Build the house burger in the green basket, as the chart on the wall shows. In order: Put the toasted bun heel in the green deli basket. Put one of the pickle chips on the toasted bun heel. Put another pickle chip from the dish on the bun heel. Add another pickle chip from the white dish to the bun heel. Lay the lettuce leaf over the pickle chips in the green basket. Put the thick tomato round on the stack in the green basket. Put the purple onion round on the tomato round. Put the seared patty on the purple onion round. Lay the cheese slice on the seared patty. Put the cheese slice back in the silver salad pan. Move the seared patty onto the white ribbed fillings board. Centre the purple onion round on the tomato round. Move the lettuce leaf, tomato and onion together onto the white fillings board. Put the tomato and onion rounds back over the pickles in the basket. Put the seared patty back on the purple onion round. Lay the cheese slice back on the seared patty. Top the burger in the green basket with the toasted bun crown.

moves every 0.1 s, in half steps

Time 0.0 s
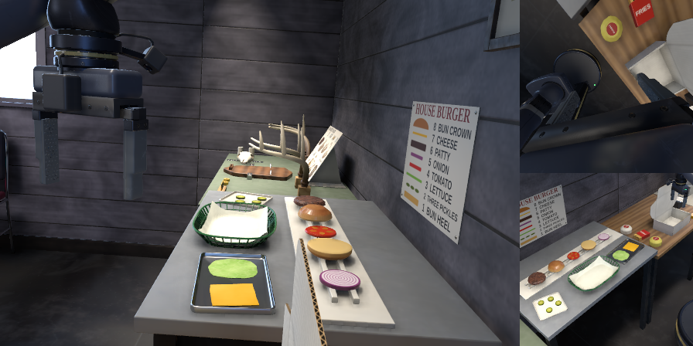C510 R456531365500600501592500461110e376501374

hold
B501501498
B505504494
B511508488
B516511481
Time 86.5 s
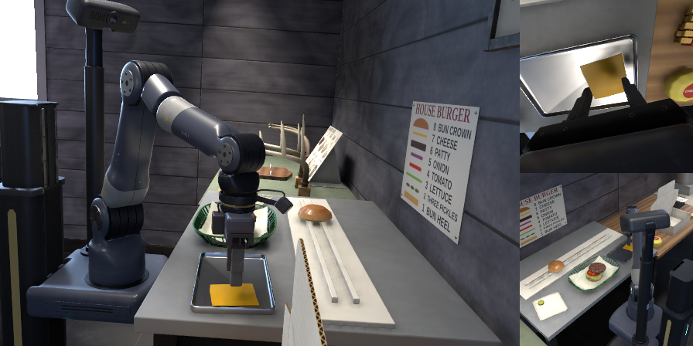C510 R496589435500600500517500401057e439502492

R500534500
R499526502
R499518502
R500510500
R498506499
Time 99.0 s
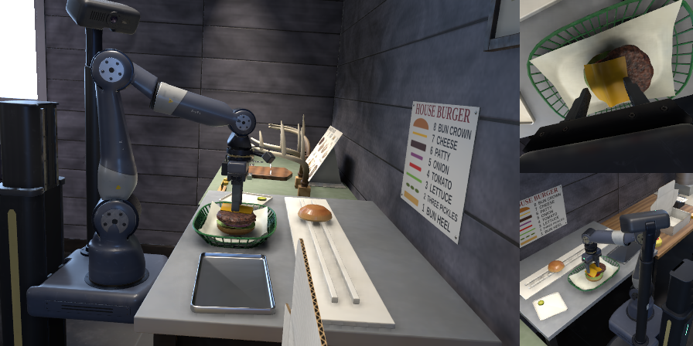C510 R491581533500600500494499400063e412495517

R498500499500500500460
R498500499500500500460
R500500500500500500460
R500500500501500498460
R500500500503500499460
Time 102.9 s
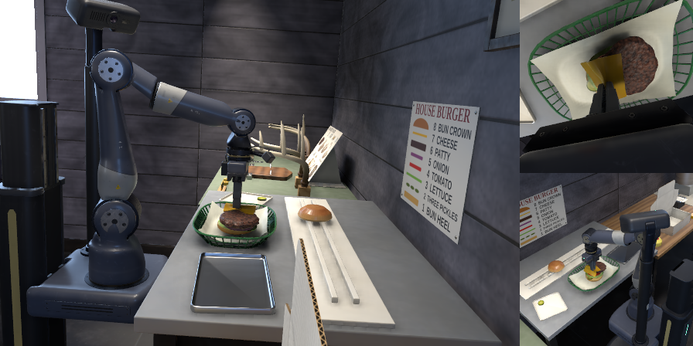C510 R491581533500600500494500400003e412495517

hold
hold
R498484499
R499464497
R500446486
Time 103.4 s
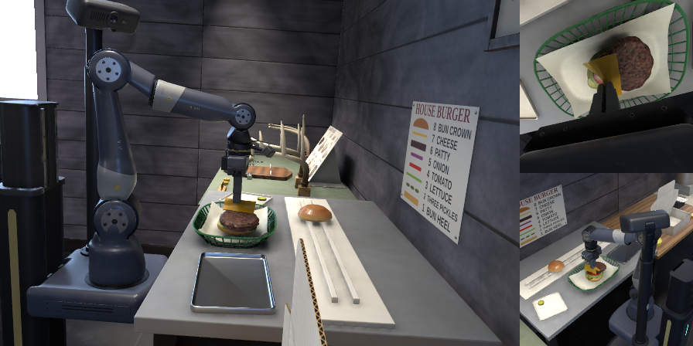C510 R491576532500600501495501400003e411495516

R501436468
R502454436497500501500
R503480408
R502496398
R502502395499498502500
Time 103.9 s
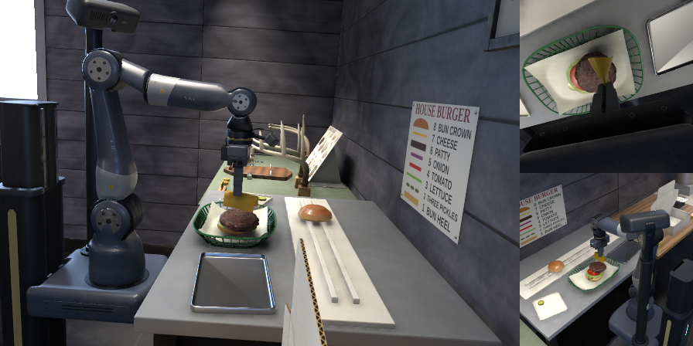C510 R492568511500600501495501400003e408495517

R503504393
R504504394
R504504392
R503506393498498499500
R503506393
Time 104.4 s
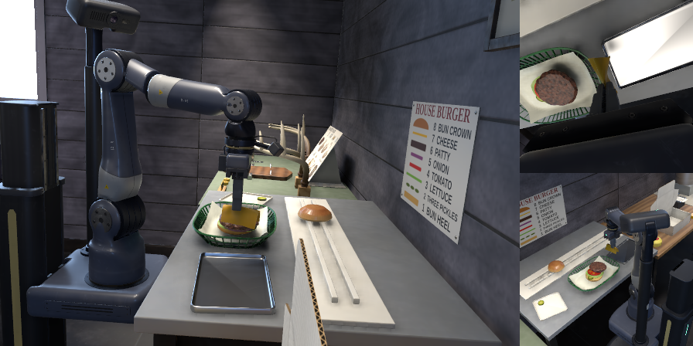C510 R493569485500600501496501400003e416495516

R504504394497498501500
R504504392
R504506394
R506508393
R504514394497498501500
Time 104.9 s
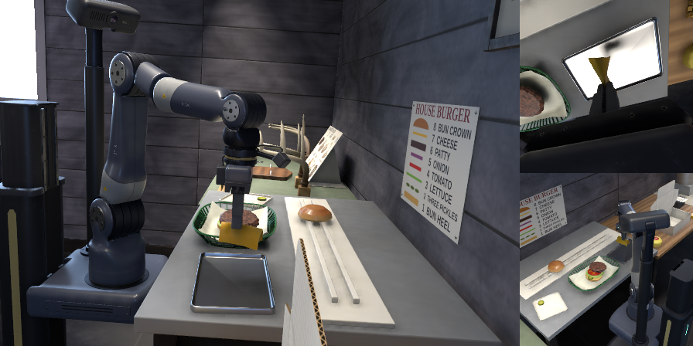C510 R495570453500600501497501400003e428497506

R502528398
R503542412498498499500
R503554438
R501558465
R500542486
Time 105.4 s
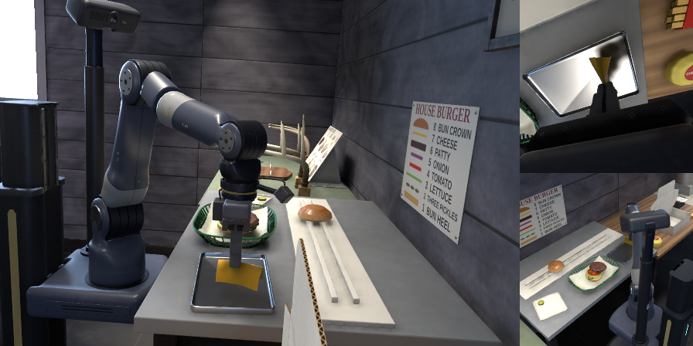C510 R496583435500600501498501400003e438501494

R500524496
R500510500
hold
hold
hold
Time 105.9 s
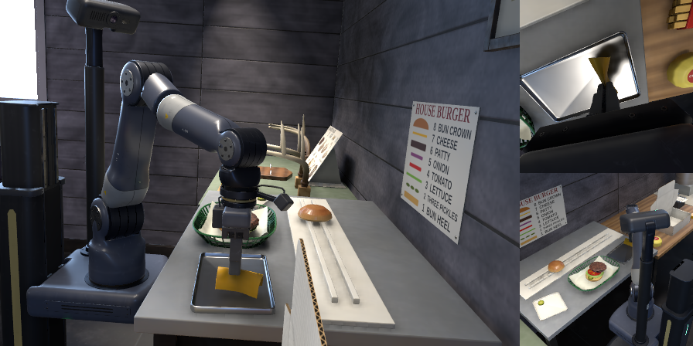C510 R496585435500600500498500400003e438502493

hold
R499498502
hold
R499500502
R499500502
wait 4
R494506501
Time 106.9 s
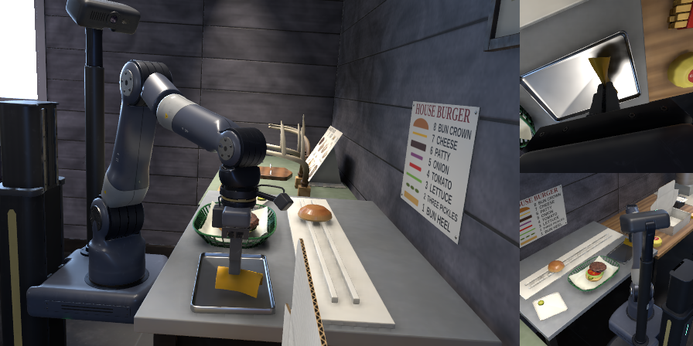C510 R496585435500600500498500400003e438501493

R488510500
R488510500
R492506502500500500520
R494502501
hold
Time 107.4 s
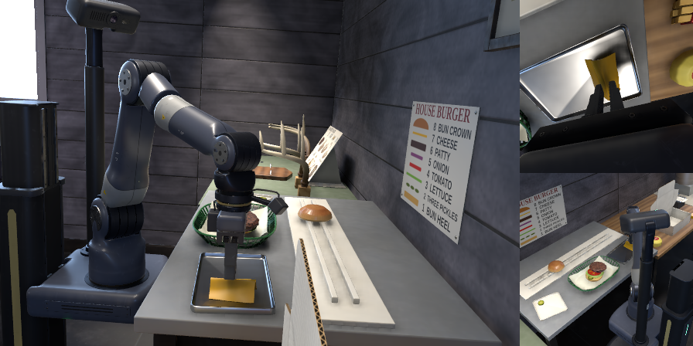C510 R493587436500600500498500400018e437501493

hold
R500502500500500500512
R500516500
R500530500500500500518
R499530502
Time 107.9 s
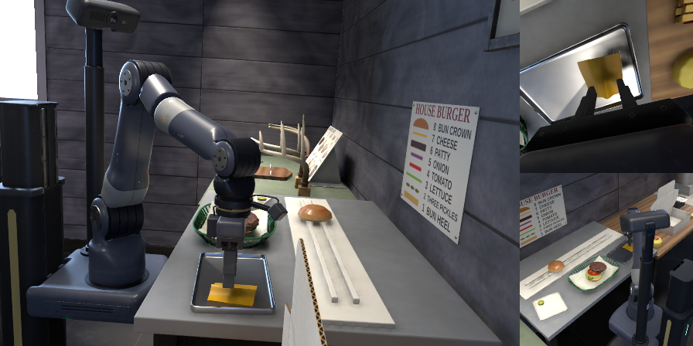C510 R493591435500600500498500400044e438502492

R500522500500500500519
R499516502
R500512500
R500506500
hold
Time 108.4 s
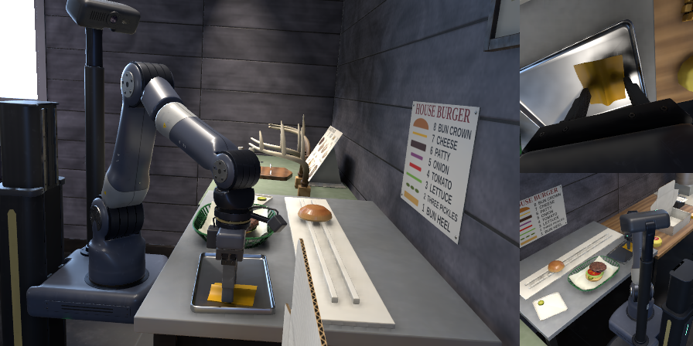C510 R494595435500600500498500400063e439502491

hold
R497476501
R499450502498502499540
R499434506498514499540
R499428513500530500540
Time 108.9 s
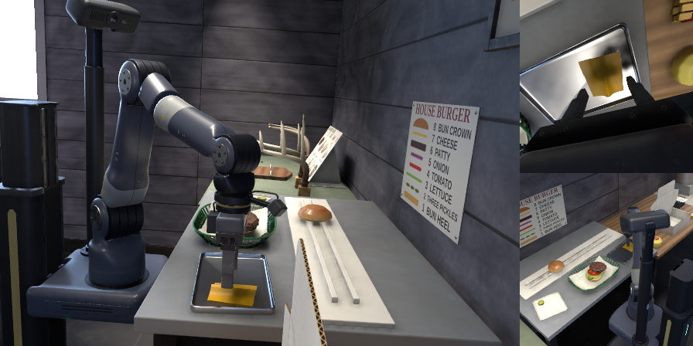C510 R493588436500600500496500400073e437501494

R500430526500536500533
R501438540500536500500
R500452557500538500500
R501466567500536500500
R500478575502536501500
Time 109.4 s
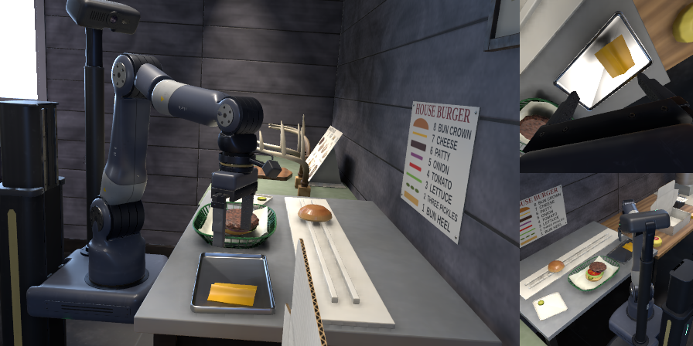C510 R494571449500600499459499409110e430497504

R500490575503536499500
R499496577501538498500
R500498575500536500500
R501500578500536500500
R502502577501536498500
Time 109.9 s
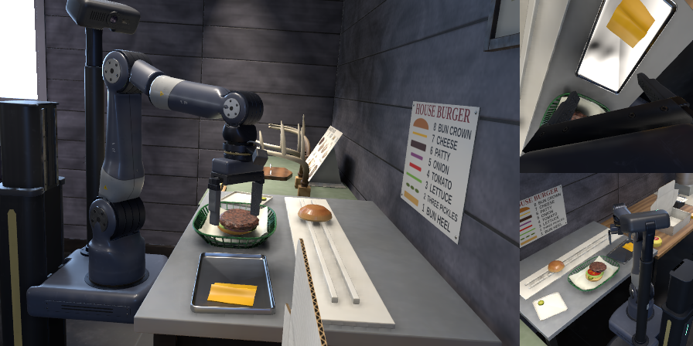C510 R494570470500600499430499428110e421495513

R500500575501538498500
R500500575503538499500
R500500575503536499500
R502500577500536500500
R502498577500536500500
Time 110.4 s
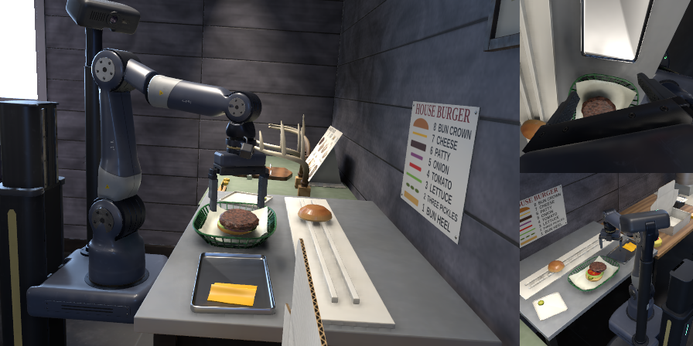C510 R494570492500600499410499457110e414495517

R500500575503536499500
R500502575503538499500
R501502574501536498500
R502504572501534498500
R501508567503532499500
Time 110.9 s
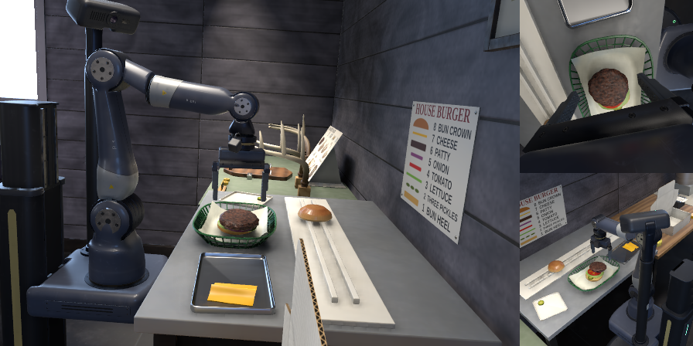C510 R494570513500600499400500491110e410495517

R502510546502522501500
R500512526502510501500
R500512512
R501508503501500498500
hold
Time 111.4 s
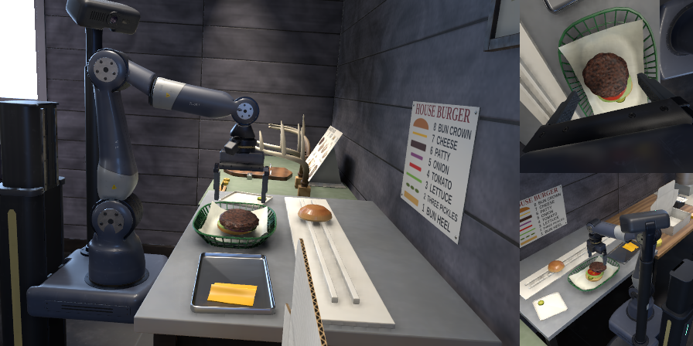C510 R494573520500600500400500501110e411495517

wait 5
R499500497
hold
hold
R500500500
R500504500502500501500
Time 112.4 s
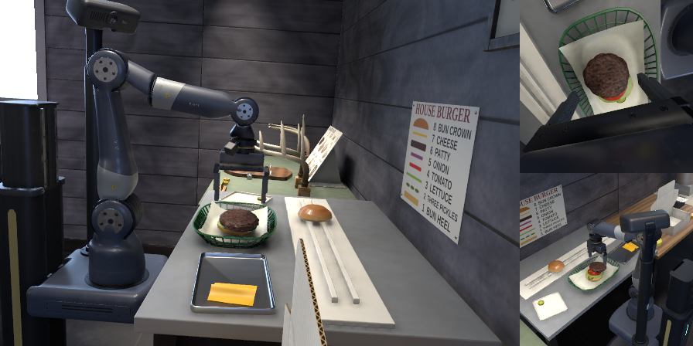C510 R494573520500600500400500501110e411495517

R499522497510500499500
R499542494519500500500
R498550496522500499500
R499546502517500499500
R501536503510500499500
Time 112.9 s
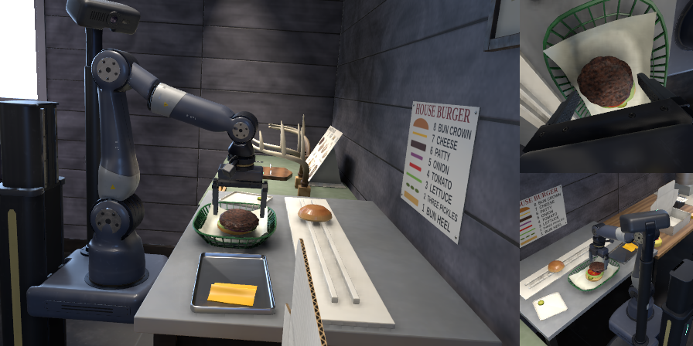C510 R493583520500599514400500501110e414495517

R501524503
R499514502
R499508502
hold
hold
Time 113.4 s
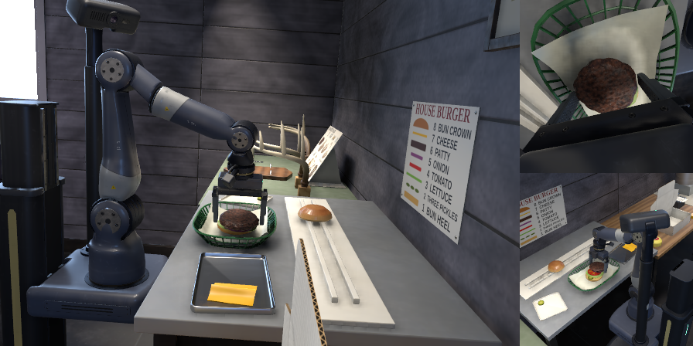C510 R494588520500599516400500501110e416495517

R499500497500500500484
hold
hold
hold
hold
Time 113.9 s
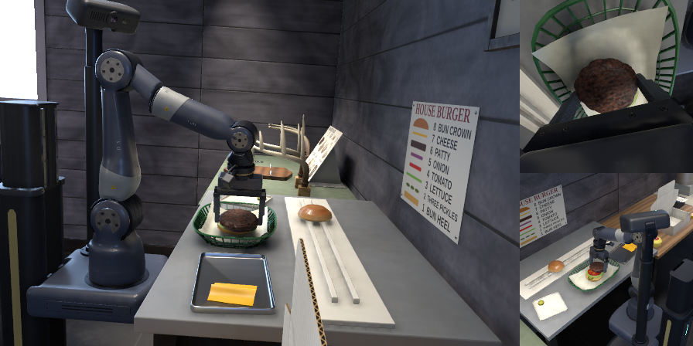C510 R494588520500599516400500501102e416495517

hold
hold
hold
hold
hold
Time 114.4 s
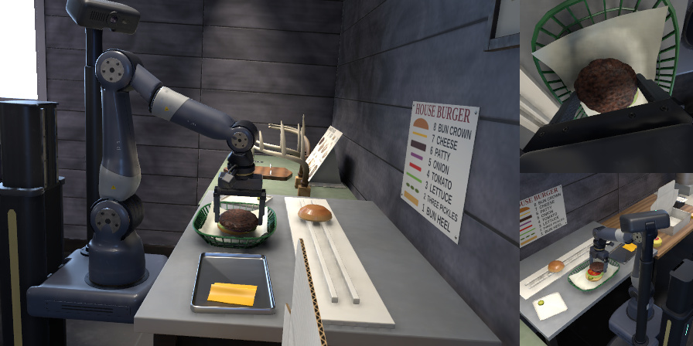C510 R494588520500599516400500501102e416495517

R500486500
R500468500497500501500
R502448497488500500500
R509438494481500500500
R526450493480500502500
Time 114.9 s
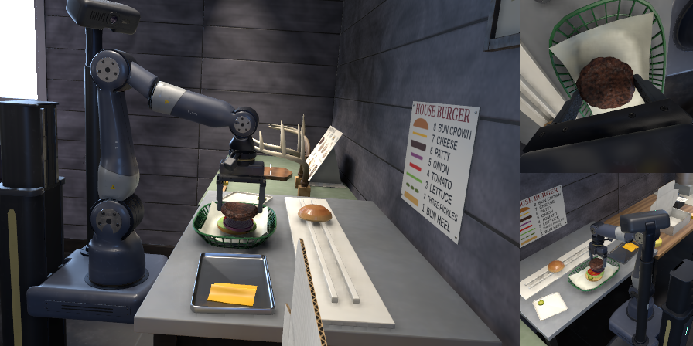C510 R494578519500600508400500501094e413495517

R539474494483500501500
R528492496
hold
R498500499
hold
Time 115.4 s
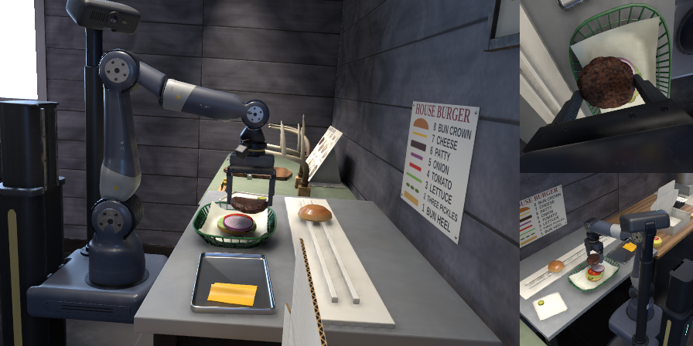C510 R500575519500600500400500501094e418495517

hold
hold
hold
R523498500
R549498500
R574500502
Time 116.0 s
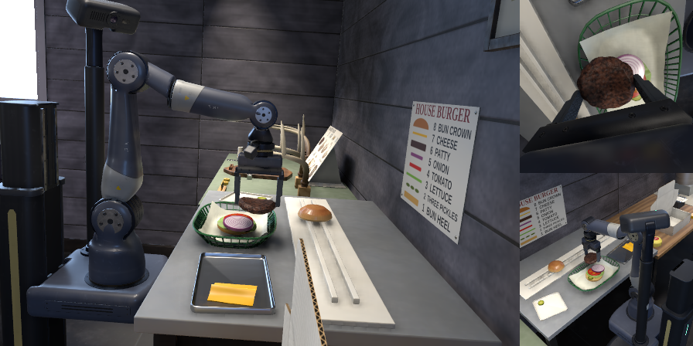C510 R507575519500600500400500501094e423495517

R589498501
R598498502
R599500503
R602504502
R598512502
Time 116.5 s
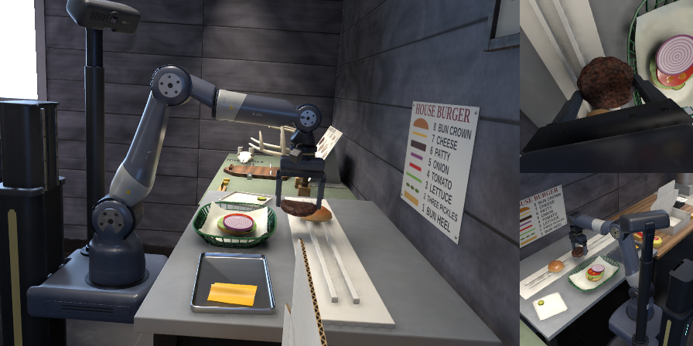C510 R535576520499600500400499501094e448501518

R586530502
R573546501
R545552500
R519550500
R502536501
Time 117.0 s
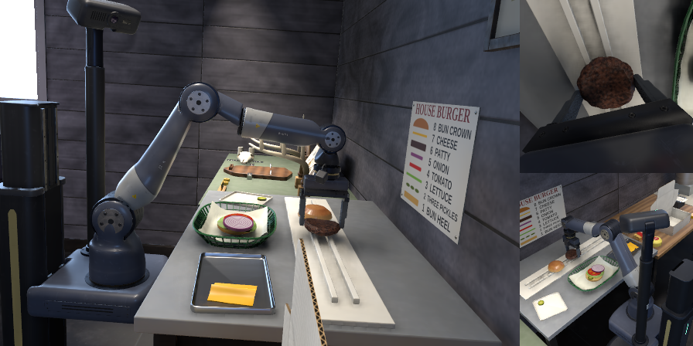C510 R548588521499600500400499501094e465510518

R497524501
R498514499
R498510499498500499515
hold
hold
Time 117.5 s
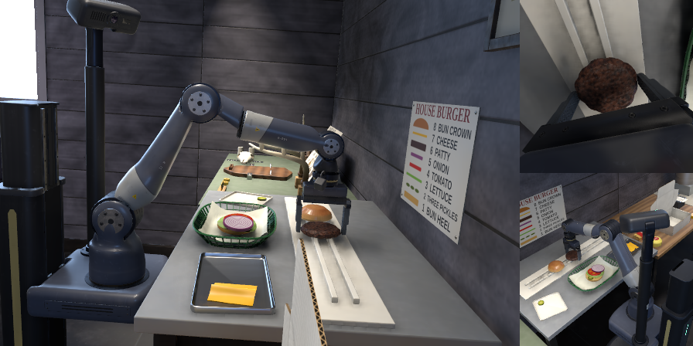C510 R548592521500600500400500501110e466511518

hold
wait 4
R497498498
hold
hold
hold
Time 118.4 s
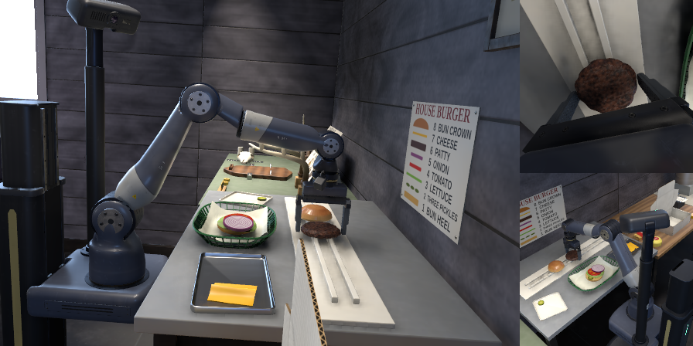C510 R548592521500600500400500501110e466511518

R498482499
R497462501
R493438500
R482428498500500500486
R452438498
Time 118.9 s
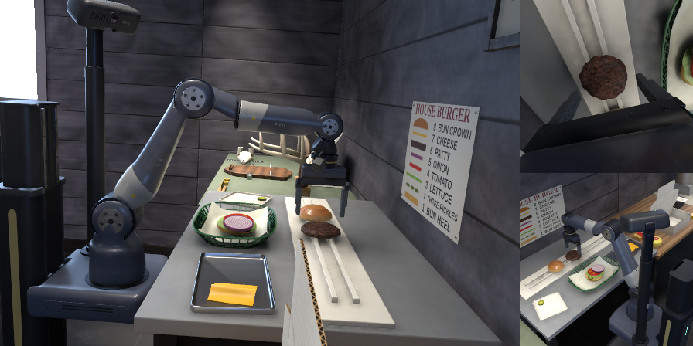C510 R546580521500600500400500501104e462508518

R417462500
R401480500
R397490499
R398498500
R397500499
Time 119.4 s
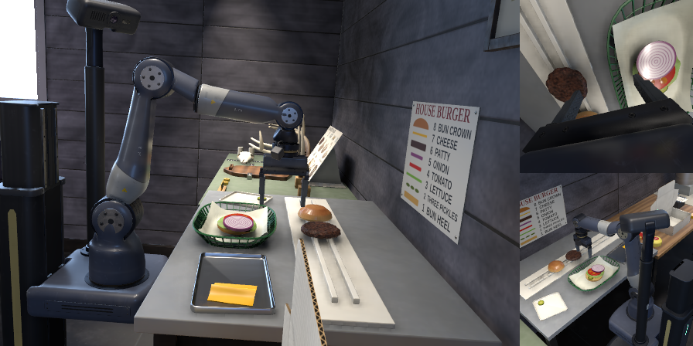C510 R518574521501600500400501501096e438498518

R397500499
R401500500
R413502500
R428504498
R453506499
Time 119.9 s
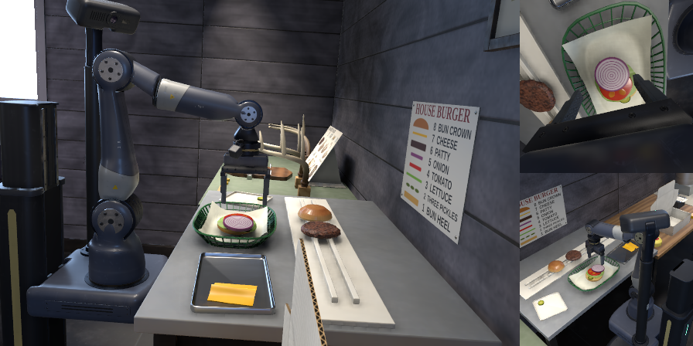C510 R495575520501600500400501501096e414495517

R472508499
R488508500
R497506498
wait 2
R500500500
hold
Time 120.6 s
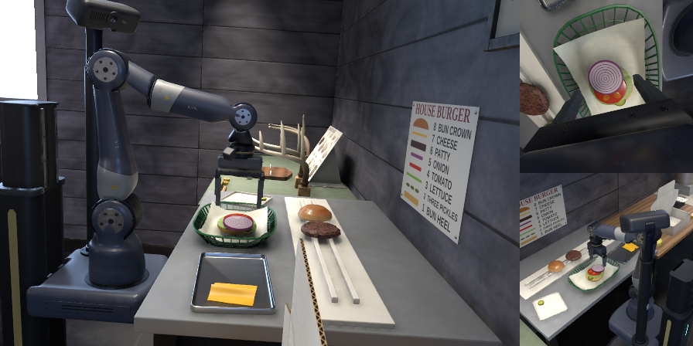C510 R493577520500600500400500501096e411495517

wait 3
R501500498
hold
R500500500
R500500500
hold
R501510498506500501500
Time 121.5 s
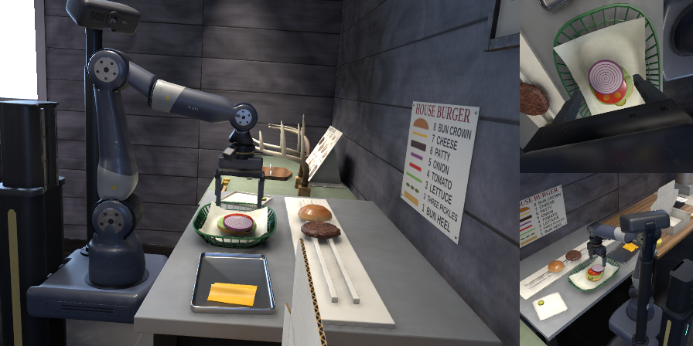C510 R493577520500600500400500501096e411495517

R502530497517500503500
R503542499520500505500
R502542501518500504500
R500534500512500503500
R500524500
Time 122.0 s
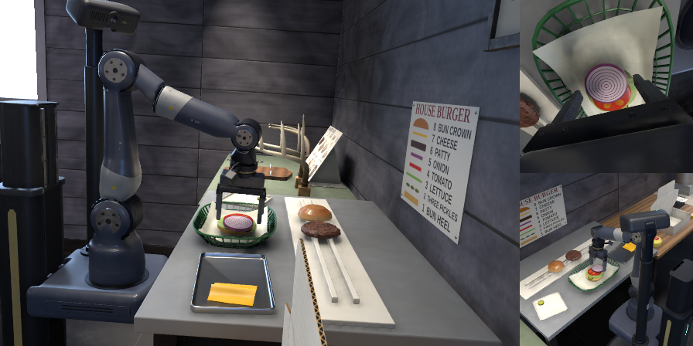C510 R494586520496599514400496501096e418495517

R499516502
R499510502
hold
R500502500
R500500500500500500476
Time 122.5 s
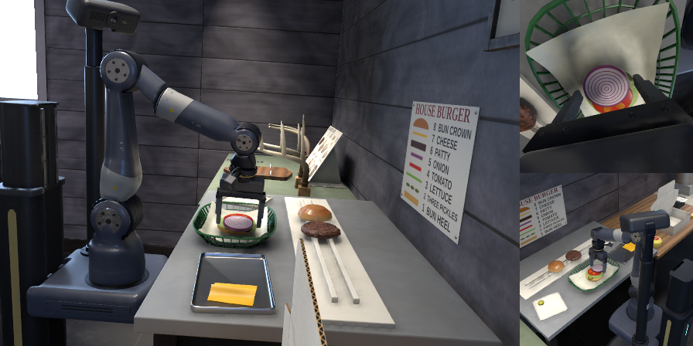C510 R493589521496599515400496501095e419495517

hold
hold
hold
hold
hold
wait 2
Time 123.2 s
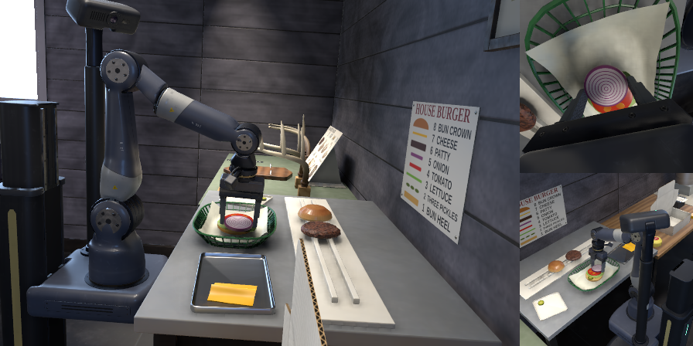C510 R494589521496599515400496501075e419495517

R498484499
R498470499500496500500
R498474499501482498500
R499486502499470497500
R499494502499464497500
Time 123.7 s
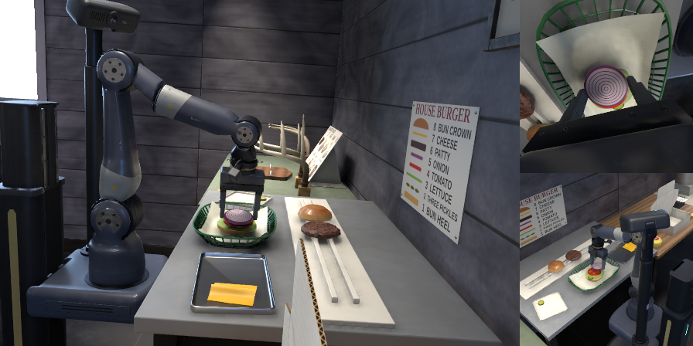C510 R493584521495599514401497488075e417495517

R501494503499462497500
R501496503499464497500
R498496503498464496500
R497496505498462496500
R499498506499462497500
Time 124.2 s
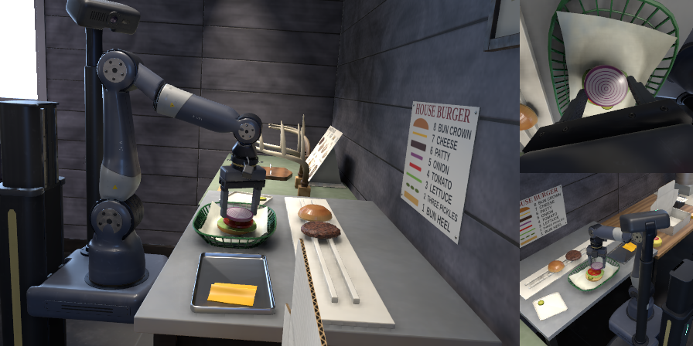C510 R493583522494599511411500454075e417495517

R500498504499464497500
R500498504498464496500
R500498504498464496500
R500500504499462497500
R500500504499464497500
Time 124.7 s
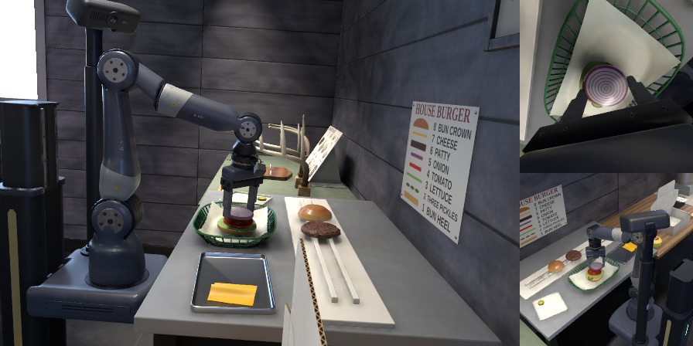C510 R493583524494600508433502426075e417495517

R500500504498464496500
R500500504498464496500
R500500504498464499500
R500500504498462499500
R501500506499464497500
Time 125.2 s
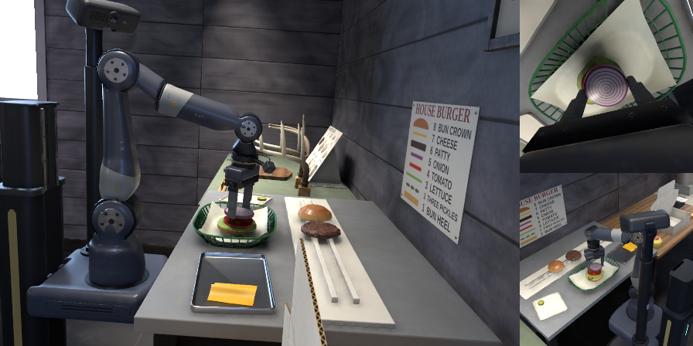C510 R493583525495600504459502409075e417495517

R500500507500464496500
R499500506499464497500
R500500504498462496500
R500500504498464496500
R500500504499464497500
